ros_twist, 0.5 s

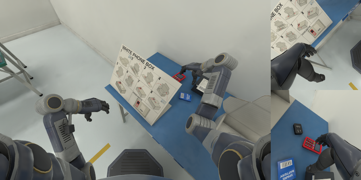R 572 -331 912, 1 -5 -100, 87 48 -1, 87, tips 15 -5 124, 21 97 125, 4 97 125, -13 98 121, -28 98 106. L 327 191 895, 0 0 -100, -50 86 0, 78, tips 15 0 124, 21 -93 126, 4 -93 125, -13 -94 122, -27 -95 107. Base. Head 0 55. Camera 105 -1 1445, 57 0 -82, 0 -100 0

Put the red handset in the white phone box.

right_twist: {linear: {x: 0.159, y: 0.027, z: -0.050}, angular: {x: -0.13, y: -0.08, z: 0.27}}
right_gripper: {position: 0.087}
right_thumb: {thumb_x: 0.000, thumb_y: 0.000, thumb_z: 0.000}
right_index: {index_x: 0.000, index_y: 0.000, index_z: 0.000}
right_middle: {middle_x: 0.000, middle_y: 0.000, middle_z: 0.000}
right_ring: {ring_x: 0.000, ring_y: 0.000, ring_z: 0.000}
right_little: {little_x: 0.000, little_y: 0.000, little_z: 0.000}
left_twist: {linear: {x: 0.001, y: 0.000, z: 0.000}, angular: {x: 0.00, y: 0.00, z: 0.00}}
left_gripper: {position: 0.078}
left_thumb: {thumb_x: 0.000, thumb_y: 0.000, thumb_z: 0.000}
left_index: {index_x: 0.000, index_y: 0.000, index_z: 0.000}
left_middle: {middle_x: 0.000, middle_y: 0.000, middle_z: 0.000}
left_ring: {ring_x: 0.000, ring_y: 0.000, ring_z: 0.000}
left_little: {little_x: 0.000, little_y: 0.000, little_z: 0.000}
cmd_vel: {linear: {x: 0.000, y: 0.000}, angular: {z: 0.000}}
head: {pan: 0.00, tilt: 0.00}
